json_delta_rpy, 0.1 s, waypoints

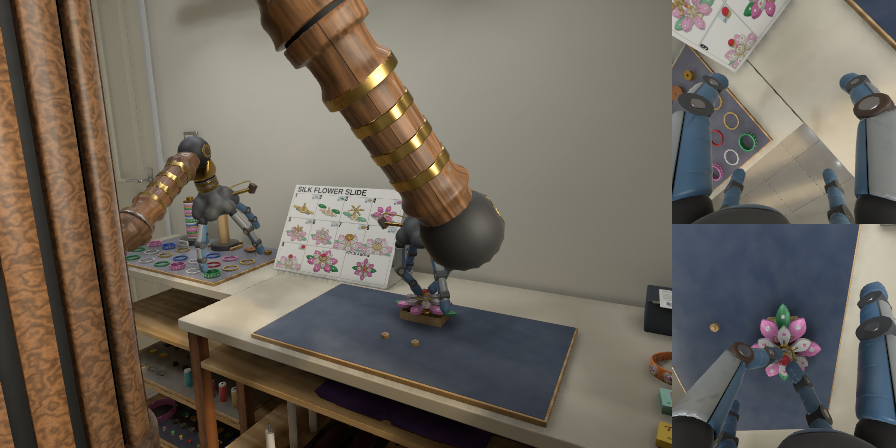R 649 -204 90, 0 0 -100, 68 -74 1, 13, tips 0 -16 178, 132 0 169, 0 17 178, -124 0 173. L 582 354 144, 34 0 -94, 0 -100 0, 195, tips 0 110 179, 110 0 179, 0 -110 179, -110 0 179. Base. Camera -298 -603 470, 81 55 -21, 55 -83 -4

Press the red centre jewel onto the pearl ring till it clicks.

{"right": {"position": {"x": 0.0, "y": -0.2, "z": -3.7}, "rotation": {"roll": 0.0, "pitch": 0.0, "yaw": 0.1}, "grip": 0.00, "thumb": {"thumb_x": 0.0, "thumb_y": 7.4, "thumb_z": -3.7}, "index": {"index_x": -3.0, "index_y": 0.0, "index_z": 2.0}, "middle": {"middle_x": 0.7, "middle_y": -9.8, "middle_z": -4.8}, "ring": {"ring_x": 7.0, "ring_y": 0.0, "ring_z": 3.0}}, "left": {"position": {"x": 0.3, "y": -0.3, "z": -0.1}, "rotation": {"roll": 0.0, "pitch": 0.5, "yaw": 0.0}}, "base": {"forward": -0.4, "left": -0.3, "turn_left": 0.0}}
